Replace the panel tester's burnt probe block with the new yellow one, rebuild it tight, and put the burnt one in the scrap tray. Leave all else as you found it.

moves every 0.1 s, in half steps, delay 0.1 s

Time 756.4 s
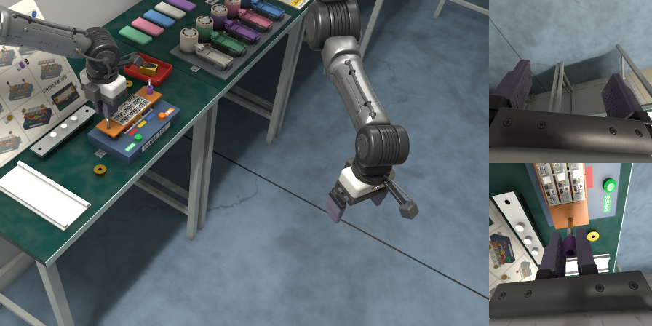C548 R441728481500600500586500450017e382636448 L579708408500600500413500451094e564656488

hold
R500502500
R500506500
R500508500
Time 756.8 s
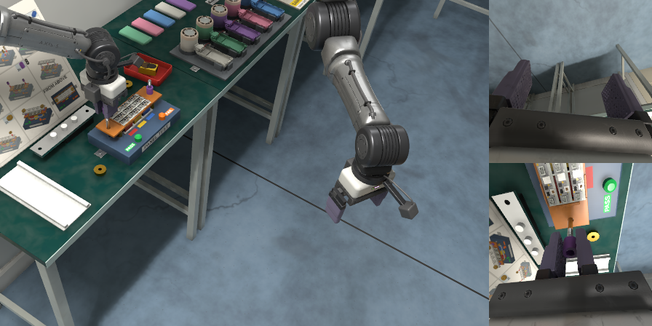C548 R441729481500600500586500450017e382636448 L579708408500600500413500451094e564656488

R500510500
R500512500
R500512500
R500510500
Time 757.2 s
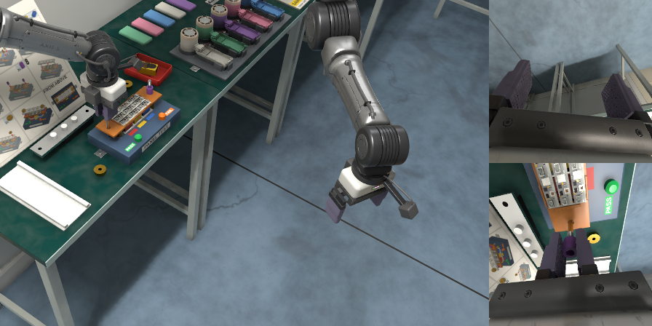C548 R441731481500600500586500450017e383637448 L579708408500600500413500451094e564656488

R500510500
R500512500
R500512500
R500510500
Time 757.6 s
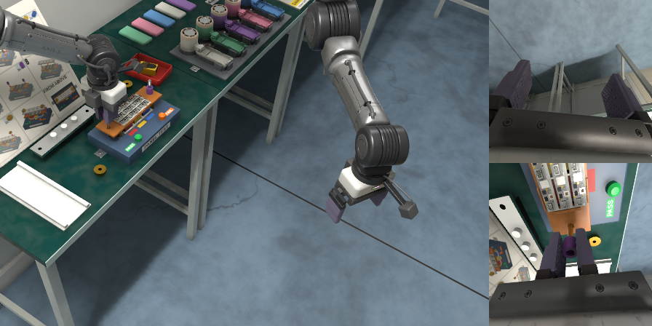C548 R441733481500600500586500450017e384638449 L579708408500600500413500451094e564656488

R500510500
R500512500
R500512500
R500512500
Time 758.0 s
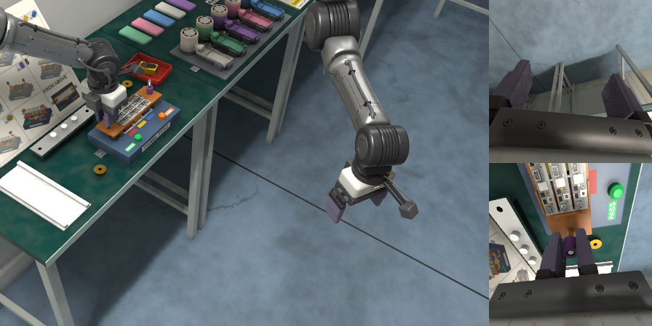C548 R441736481500600500586500450017e385639449 L579708408500600500413500451094e564656488

R500512500
R500510500
R500510500
R500512500
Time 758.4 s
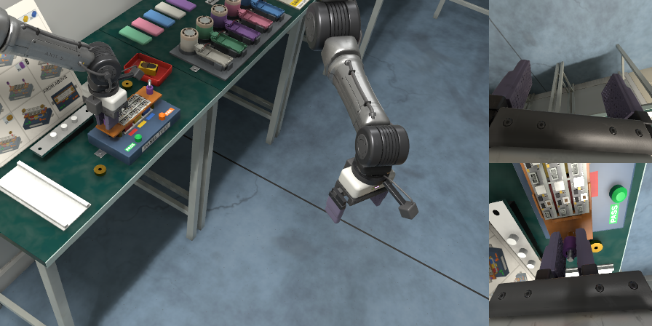C548 R441738481500600500586500450017e386640450 L579708408500600500413500451094e564656488

R500512500
R500510500
R500510500500500500517
hold
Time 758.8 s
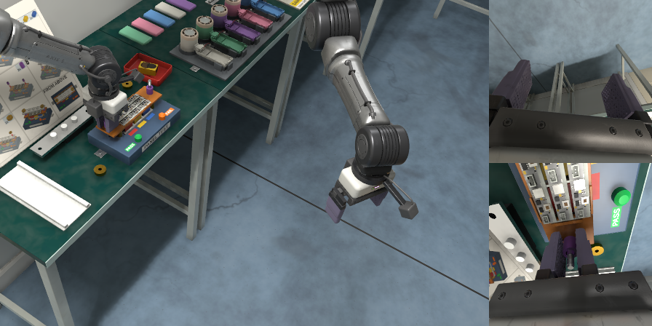C548 R441741481500600500586500450017e387641451 L579708408500600500413500451094e564656488

R500502500
hold
hold
hold
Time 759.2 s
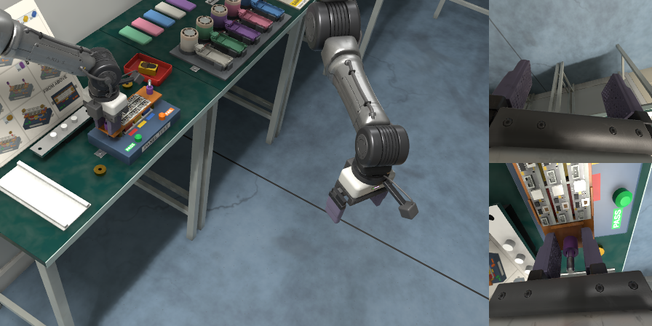C548 R441742481500600500586500450034e387642451 L579708408500600500413500451094e564656488

R500500500
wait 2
R500484500
R500464500
R498442500
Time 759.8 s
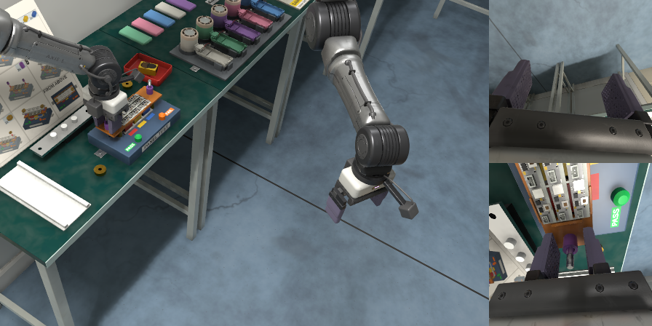C548 R441739481500600500586500450034e387641450 L579708408500600500413500451094e564656488

R496432501500500500522
R470444502
R438468505
R410500509
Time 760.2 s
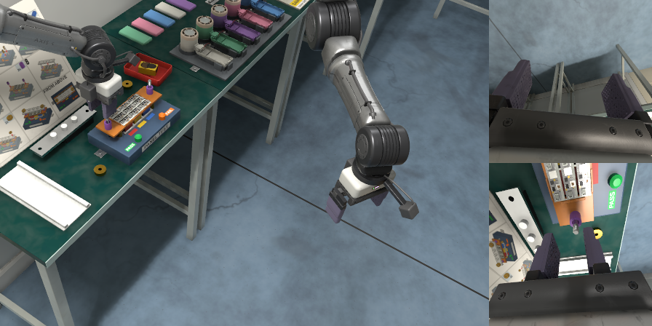C548 R439728481500600500586500450034e381634448 L579708408500600500413500451094e564656488

R402528511
R410554509
R426568506
R454568504
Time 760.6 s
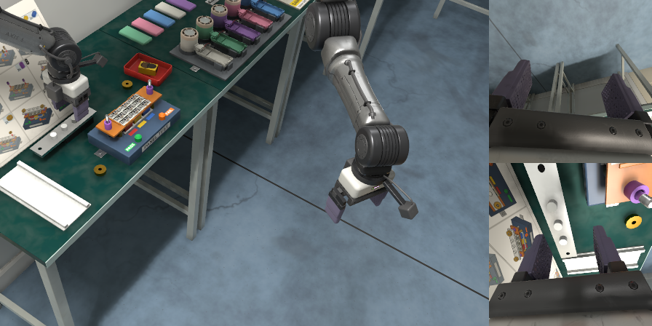C548 R417735483500600500586500450056e375627449 L579708408500600500413500451094e564656488

R478556503e519528512
R494532501
R500510498
hold
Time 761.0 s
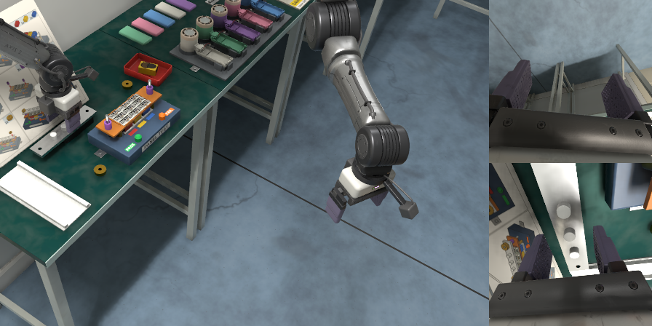C548 R413744484500600500586500450056e377632451 L579708408500600500413500451094e564656488

hold
R500522500
R500544500
R502548502
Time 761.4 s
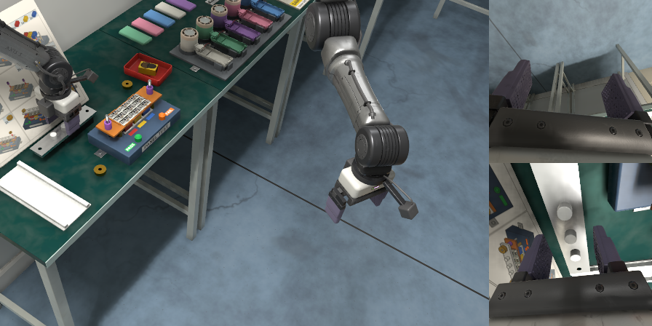C548 R412748484500600500586500450056e378633452 L579708408500600500413500451094e564656488

R500538500500500500472
R500522498
R500506500
R500500500
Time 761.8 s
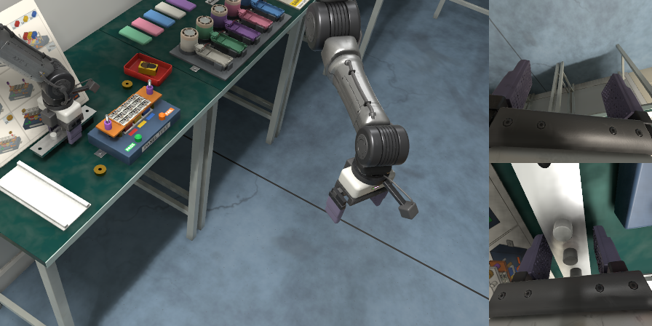C548 R413754484500600500586500450056e382638455 L579708408500600500413500451094e564656488

hold
hold
hold
hold
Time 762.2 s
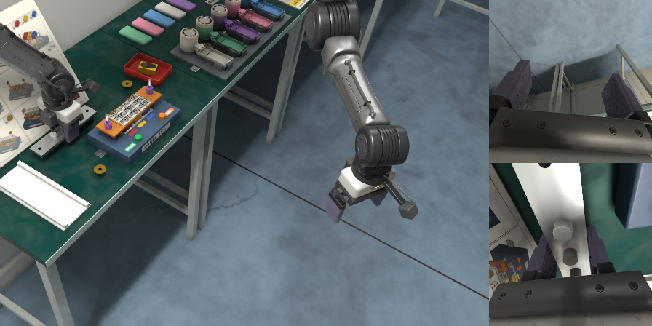C548 R413754484500600500586500450040e382638455 L579708408500600500413500451094e564656488

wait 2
R500486500
R500472500
R498464500
R504458501
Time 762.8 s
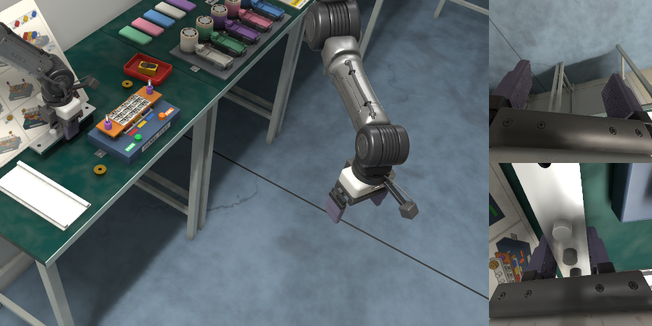C548 R413751484500600500586500450040e381636454 L579708408500600500413500451094e564656488

R529444512
R556432523
R588432536
R610438544
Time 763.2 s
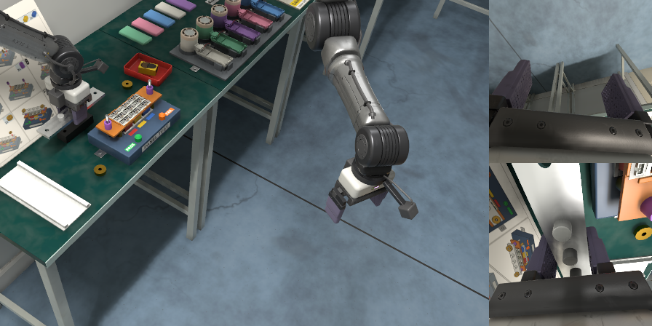C548 R421738487500600500586500450040e377632452 L579708408500600500413500451094e564656488

R623452549
R621468548e552558534
R594492537
R562514521
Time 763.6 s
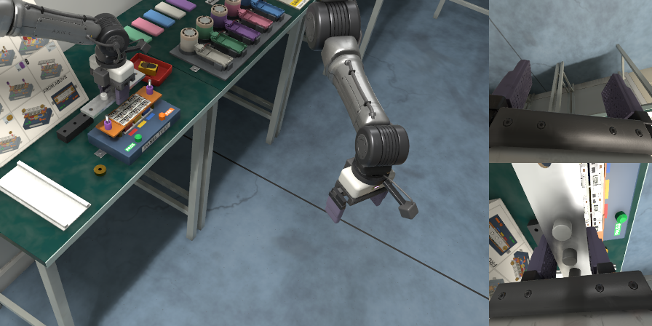C548 R446729497500600500586500450040e385641458 L579708408500600500413500451094e564656488

R529516510
hold
hold
hold
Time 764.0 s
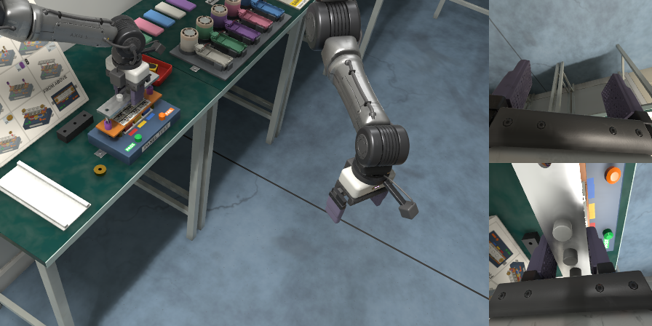C548 R452731499500600500586500450040e391646461 L579708408500600500413500451094e564656488

hold
hold
R498502500
R498506500500502500500
R500508500
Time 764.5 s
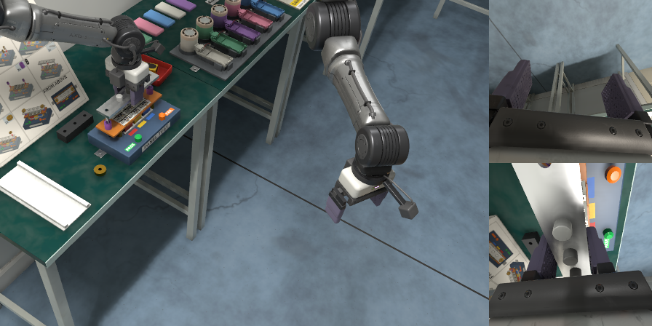C548 R452732499500600500586500450040e391646461 L579708408500600500413500451094e564656488

R502508500
R500510500
R500510500
R500510500
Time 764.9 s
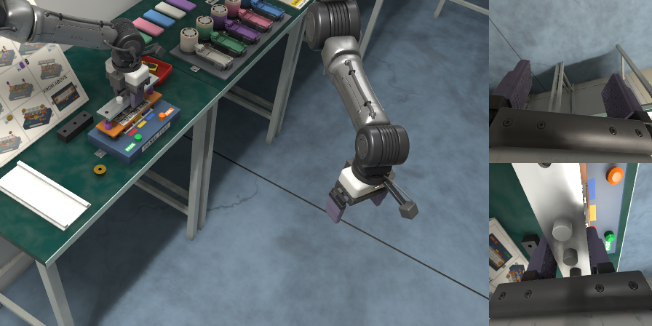C548 R452734499500600500586500449040e391647462 L579708408500600500413500451094e564656488

R500510500
R500510500
R500510500
R500510500
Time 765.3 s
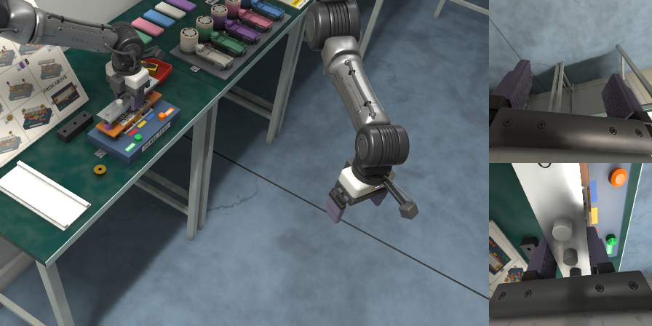C548 R452736499500600500586500449040e392648462 L579708408500600500413500451094e564656488

R500510500
R500512500
R500512500
R500500500
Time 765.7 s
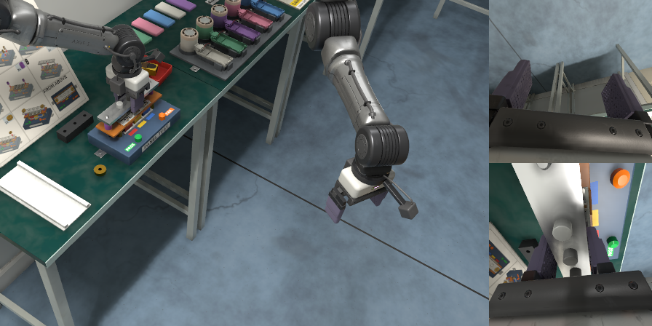C548 R452738499500600500586500449040e393648463 L579708408500600500413500451094e564656488

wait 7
R500500502
R498502500
hold
R498502498
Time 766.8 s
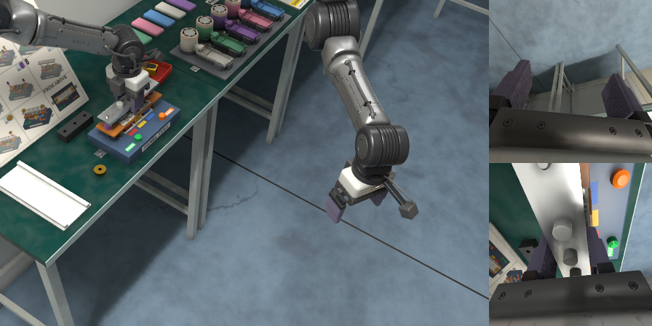C548 R452738499500600500586500449040e393648463 L579708408500600500413500451094e564656488

R499502496
hold
R502502498
R504502501
R503500503
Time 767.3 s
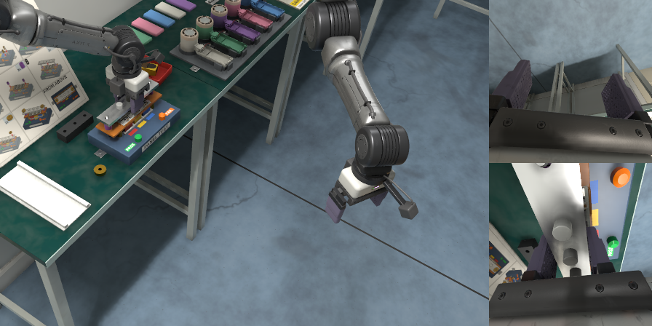C548 R452738499500600500586500449040e393648462 L579708408500600500413500451094e564656488

R501498504
R501498504
R500502502
R500504500
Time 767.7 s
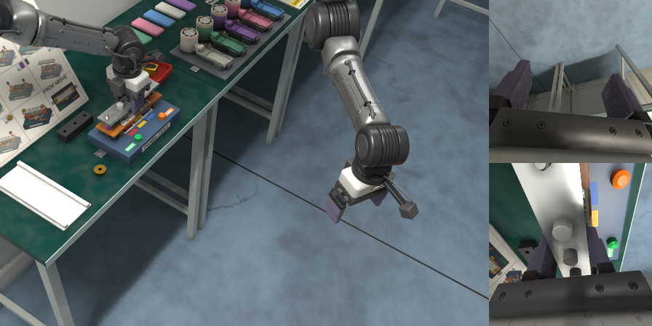C548 R452738499500600500586500449040e393648463 L579708408500600500413500451094e564656488

R500506500
hold
R500502500
hold
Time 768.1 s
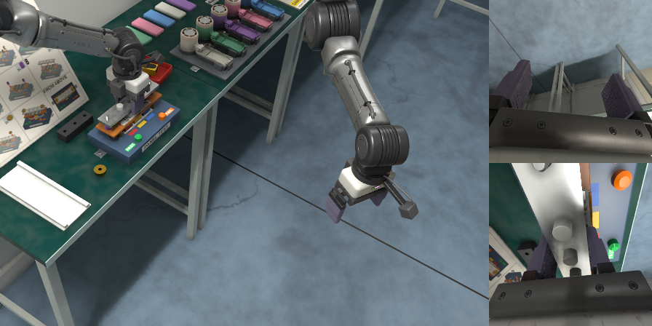C548 R452739499500600500586500449040e394649463 L579708408500600500413500451094e564656488

hold
R500500500500500500516
hold
hold
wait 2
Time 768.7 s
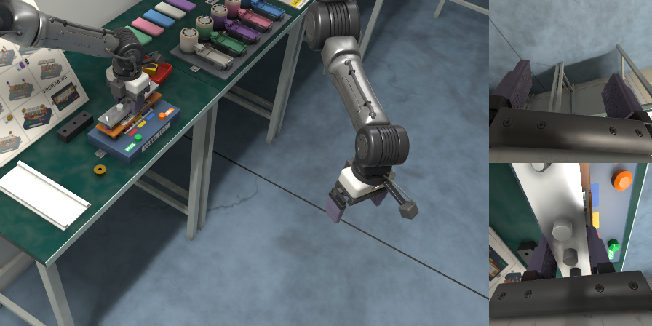C548 R452740499500600500586500449044e394649463 L579708408500600500413500451094e564656488

hold
hold
hold
hold
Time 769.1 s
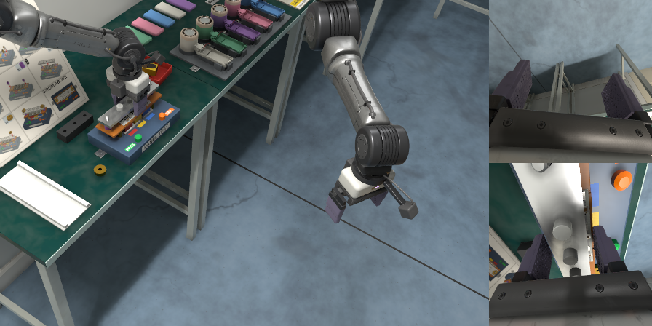C548 R452739499500600500586500449056e394649463 L579708408500600500413500451094e564656488

hold
hold
hold
R500462500
R497428507500500500484
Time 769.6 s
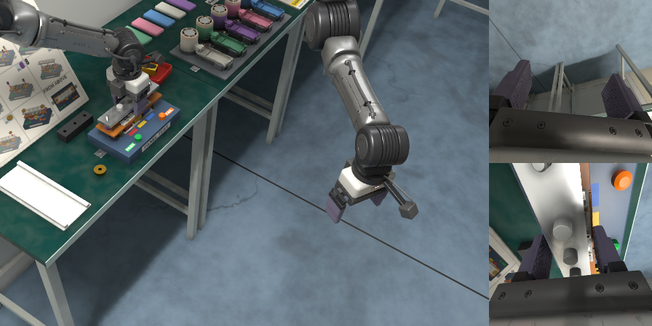C548 R452739499500600500586500449056e394649463 L579708408500600500413500451094e564656488

R490428541
R483454581
R477492613
R473528624
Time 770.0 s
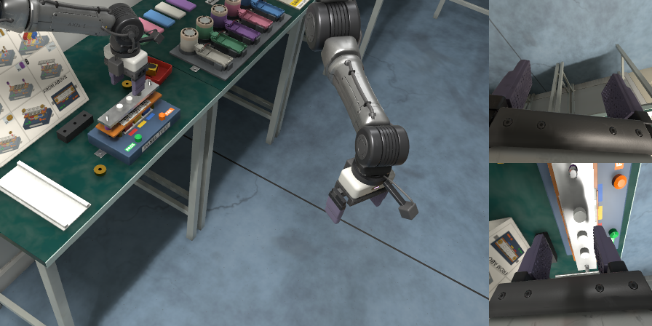C548 R450727505500600500586500449056e389645467 L579708408500600500413500451094e564656488

R475558620
R478576607e548524573
R485580575
R492572541
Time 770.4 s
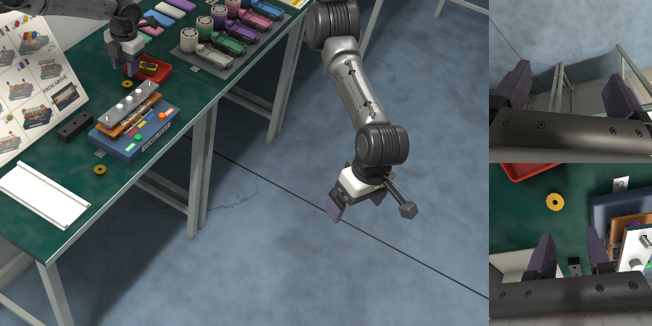C548 R444737533500600500586500449040e395649484 L579708408500600500413500451094e564656488

R495546515
hold
hold
hold
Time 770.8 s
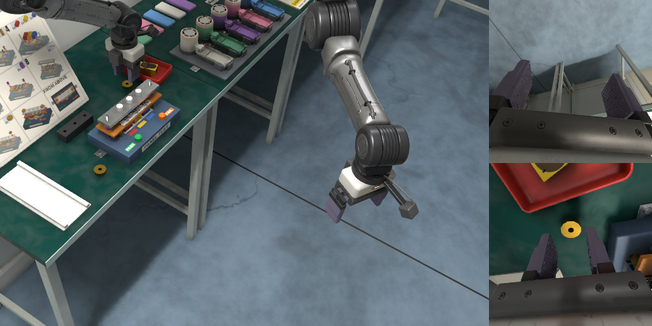C548 R443748539500600500586500449040e401651489 L579708408500600500413500451094e564656488

R500522500
R500544498
R502548500500498500500
R500540500500498500476
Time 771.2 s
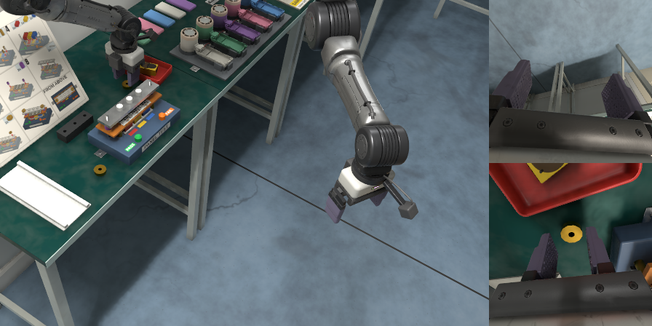C548 R443751538500600500586500449040e404653490 L579708408500600500413500451094e564656488

R500522500
hold
hold
hold
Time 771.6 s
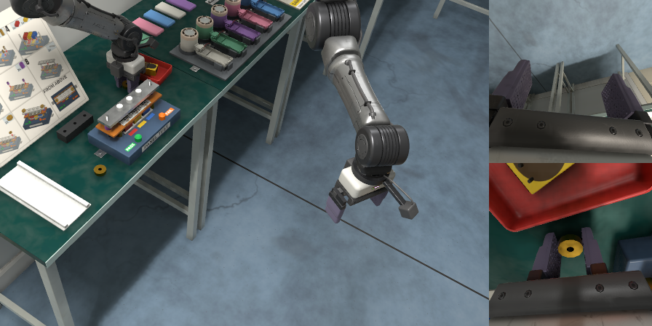C548 R443758538500600500586500450028e408654491 L579708408500600500413500451094e564656488

hold
hold
hold
R500490500
R500480500500494500500
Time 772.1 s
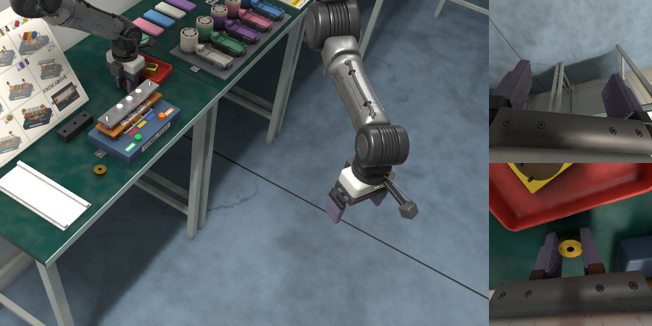C548 R443758538500600500586500450027e408654491 L579708408500600500413500451094e564656488

R503466497500458500500
R510454490500420500500
R518446480500402500500e498512433
R523442473500400500500e507514427
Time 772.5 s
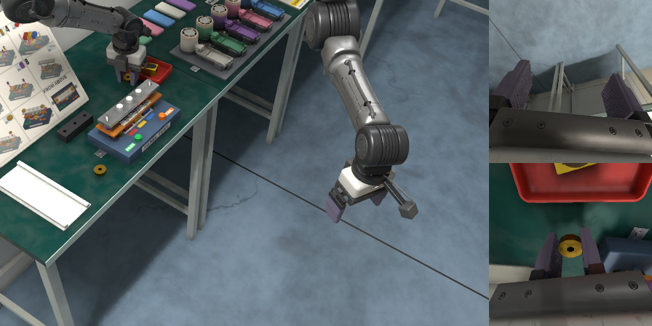C548 R445749537500600500599500487027e405654486 L579708408500600500413500451094e564656488

R530440467500400500500e515514425
R533438464500400500500e522514424
R538440459500400500500
R538444457500400500500
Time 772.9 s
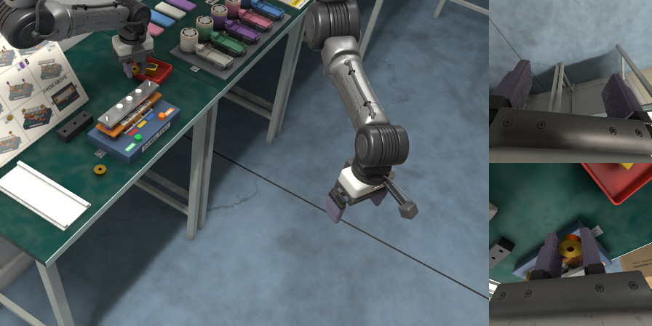C548 R450737531500600500586500551027e408657470 L579708408500600500413500451094e564656488

R536452459500398500500
R537462463500398500500
R532476467498400500500
R527490472500402500500e564506447
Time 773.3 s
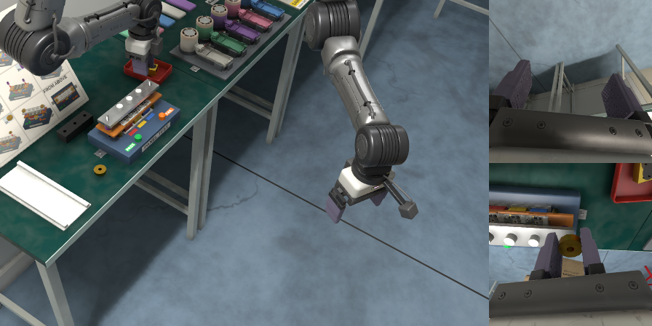C548 R459726521500600500518500598027e418660454 L579708408500600500413500451094e564656488

R518508480500404500500e554504464
R510520490500416500500e552504475
R505516495500450500500e535502484
R503506497500482500500
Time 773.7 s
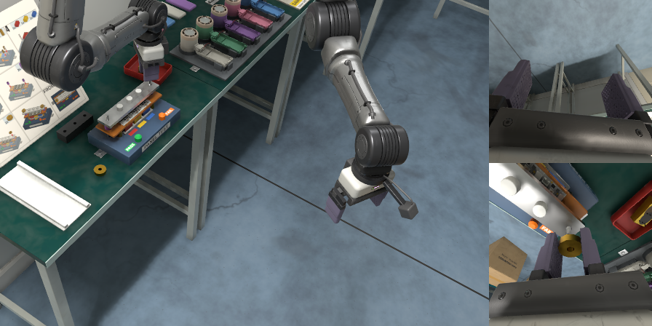C548 R462728518500600500455500589027e431661445 L579708408500600500413500451094e564656488

R500500500
hold
hold
R500502500
R498506500
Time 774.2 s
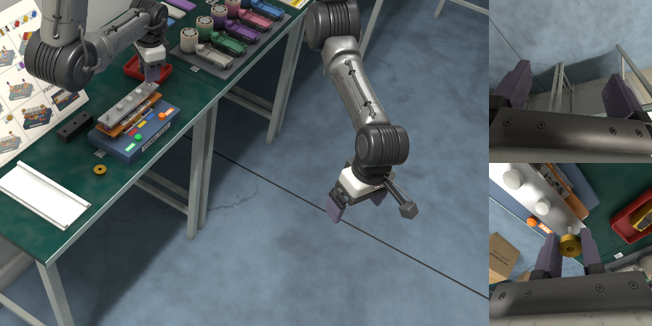C548 R462728517500600500452500588027e433661444 L579708408500600500413500451094e564656488

R498508502
R500510502
R500510500
R500510498
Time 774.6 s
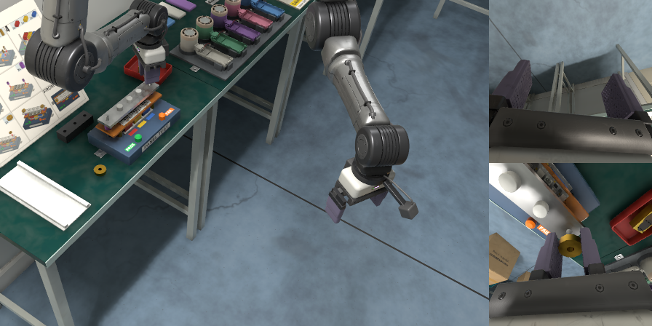C548 R462730518500600500452500588027e433661445 L579708408500600500413500451094e564656488

R500512500
R500514502
R500510502
R500506502
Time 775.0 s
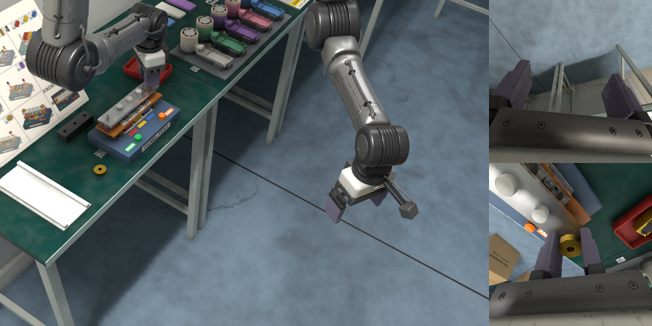C548 R462732517500600499452500588027e433661445 L579708408500600500413500451094e564656488

hold
hold
R501500504502548500500
R501500504502598500500
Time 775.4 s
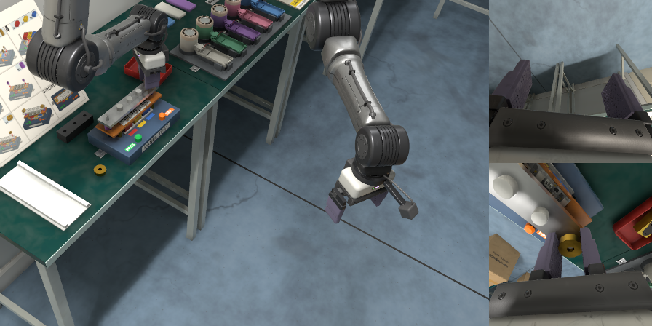C548 R462733517500600499452500588027e434661445 L579708408500600500413500451094e564656488

R501500504502618500500
R501500504502620500500
R501500504500620500500
R501500504500620500500
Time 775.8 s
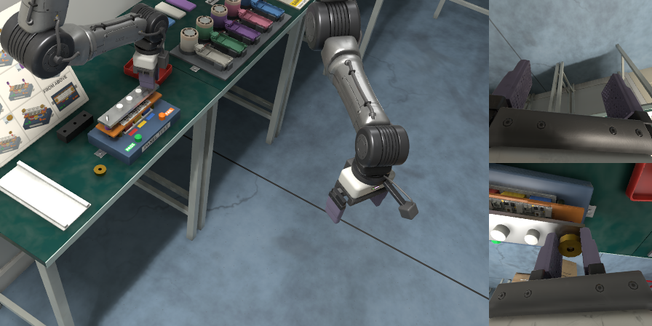C548 R462733517500600500518500598027e419660454 L579708408500600500413500451094e564656488

R501500504502620498500
R500500502500620500500
R500500502500620500500
R500500502500620500500
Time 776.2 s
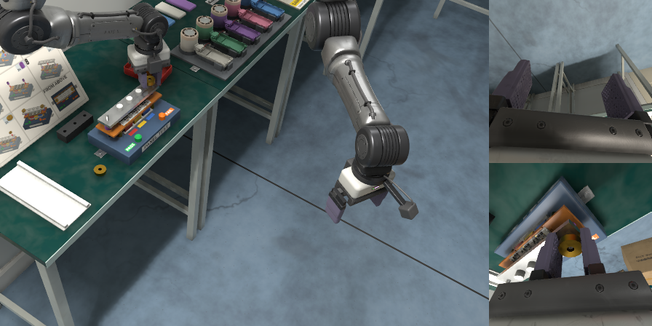C548 R462733517500600500592500538027e407656466 L579708408500600500413500451094e564656488

R500500502500620500500
R500500502500620500500
R500500502500620500500
R500500502500620500500e480476568
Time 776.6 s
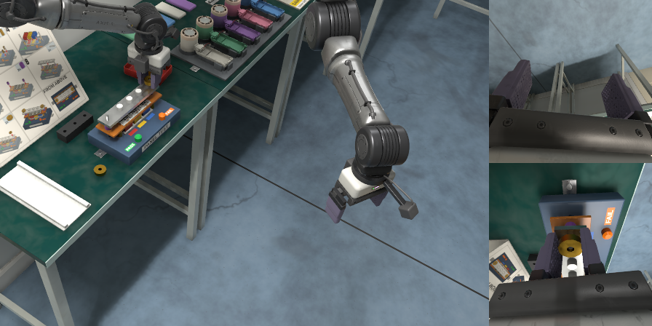C548 R462733517500600500588500452027e399651481 L579708408500600500413500451094e564656488

R500500502500620500500
R500500502500620500500
R500500502500620500500
R500500502500620500500
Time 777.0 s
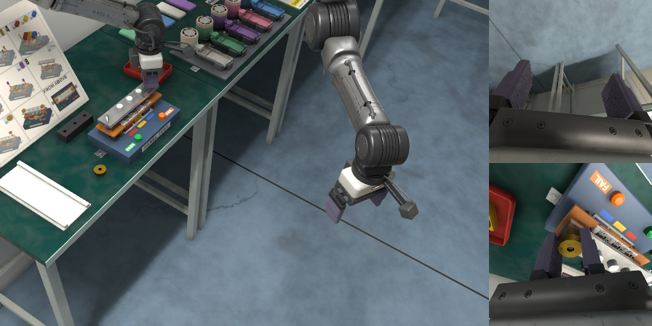C548 R462733517500600500518500402027e395646496 L579708408500600500413500451094e564656488

R500500502500620500500
R500500502500620500500e518462582
R500500502500620500500
R500500502500620500500
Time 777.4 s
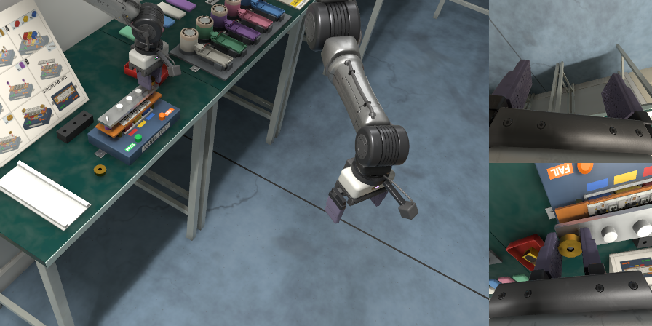C548 R462733517500600500435500424027e397638514 L579708408500600500413500451094e564656488

R500500502500620500500
R500502502500612500510e551462577
R498500502500570500509
R498500502500526500500
